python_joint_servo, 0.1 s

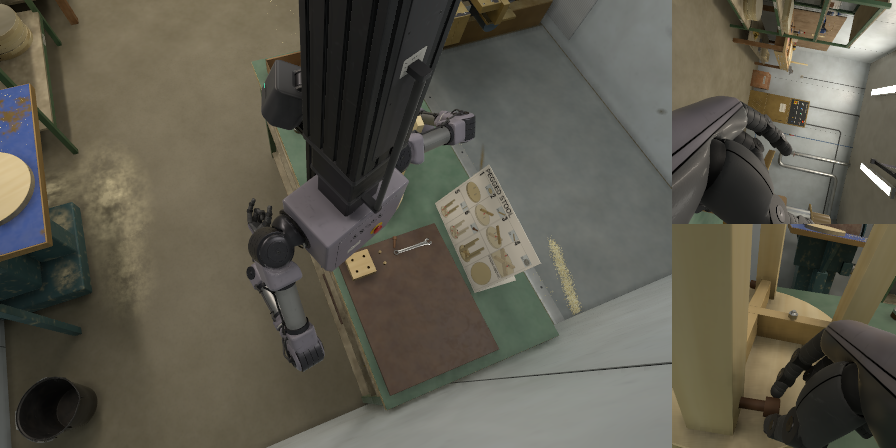R joints -39 72 82 133 -62 -85, 176 -505 917, -30 30 -91, 65 76 4, 7, tips 15 32 125, 22 62 125, 5 45 65, -12 42 57, -28 39 52. L joints -50 15 135 149 -25 -1, 270 111 1177, 42 -67 61, -89 -16 43, 40, tips 15 -9 125, 24 -84 126, 5 -43 74, -11 -40 66, -27 -37 59. Torso joints 609. Base. Camera -301 373 2409, 26 -30 -92, -67 -74 5
right.servo_j([-0.681, 1.257, 1.423, 2.325, -1.076, -1.489])
right.gripper.move(0.007)
right.move_thumb(0.015, 0.032, 0.125)
right.move_index(0.022, 0.062, 0.125)
right.move_middle(0.005, 0.045, 0.065)
right.move_ring(-0.012, 0.042, 0.057)
right.move_little(-0.028, 0.039, 0.052)
left.servo_j([-0.870, 0.257, 2.359, 2.601, -0.436, -0.023])
left.gripper.move(0.040)
left.move_thumb(0.015, -0.009, 0.125)
left.move_index(0.024, -0.084, 0.126)
left.move_middle(0.005, -0.043, 0.074)
left.move_ring(-0.011, -0.040, 0.066)
left.move_little(-0.027, -0.037, 0.059)
torso.move(0.609)
base.move(0.000, 0.000, 0.000)

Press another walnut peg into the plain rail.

right.servo_j([-0.655, 1.264, 1.409, 2.323, -1.095, -1.465])
right.gripper.move(0.012)
right.move_thumb(0.015, 0.026, 0.125)
right.move_index(0.022, 0.067, 0.125)
right.move_middle(0.005, 0.044, 0.067)
right.move_ring(-0.012, 0.042, 0.059)
right.move_little(-0.028, 0.039, 0.053)
left.servo_j([-0.870, 0.256, 2.359, 2.599, -0.436, -0.021])
left.move_ring(-0.012, -0.040, 0.065)
left.move_little(-0.027, -0.037, 0.060)
